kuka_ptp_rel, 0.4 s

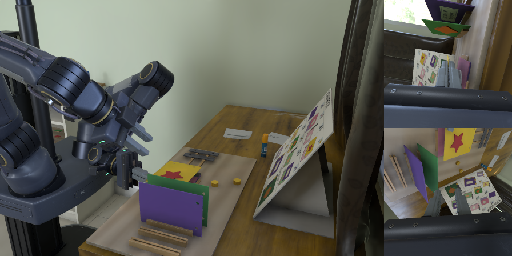R joints 5 10 -6 89 26 64 -25, 503 -231 218, 36 59 -72, -16 80 58, 26. L joints -23 71 25 125 15 -105 56, 439 -99 48, 95 -31 2, 0 -7 -100, 1. Torso joints 337. Base. Camera 838 -817 510, -33 88 -35, 93 36 1

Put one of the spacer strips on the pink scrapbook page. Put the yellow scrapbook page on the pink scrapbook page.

L: PTP_REL {A1 -0.01, A2 1.87, A3 -1.04, A4 -0.64, A5 -1.03, A6 -0.94, A7 0.69}
L: GRIP(0.0)
